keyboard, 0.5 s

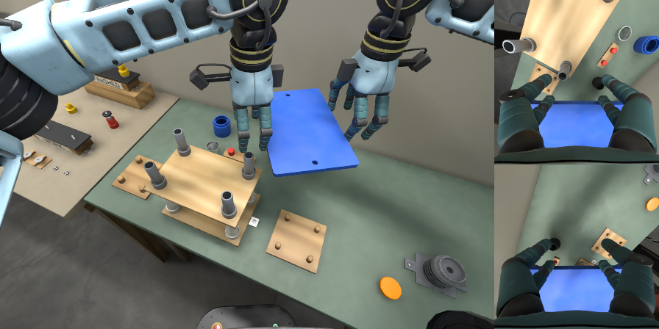R 202 306 341, 0 100 0, 13 0 -99, 70, tips 19 -43 131, 19 43 131, -19 43 131, -19 -43 131. L 4 306 314, -1 100 0, -14 0 99, 70, tips 19 43 131, 19 -43 131, -19 -43 131, -19 43 132. Base. Camera 555, 0 80 60, 100 0 0

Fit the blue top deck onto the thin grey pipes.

R> a52 w9 q14 L> a39 s33 q13 ring 0 -1 -1
